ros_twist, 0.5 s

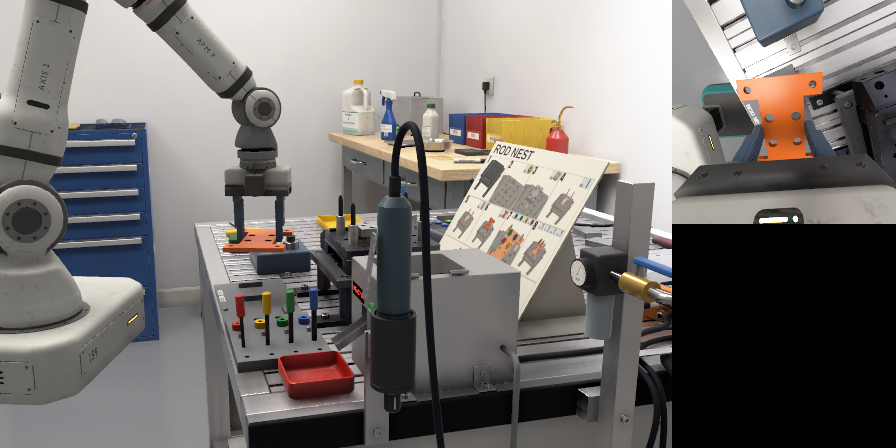R 378 209 914, 0 0 -100, 100 3 0, 58. Camera 627 -976 1190, -9 97 -21, 100 9 -1

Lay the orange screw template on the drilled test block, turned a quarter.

twist: {linear: {x: 0.065, y: -0.006, z: 0.131}, angular: {x: 0.00, y: 0.00, z: -0.68}}
gripper: {position: 0.048}
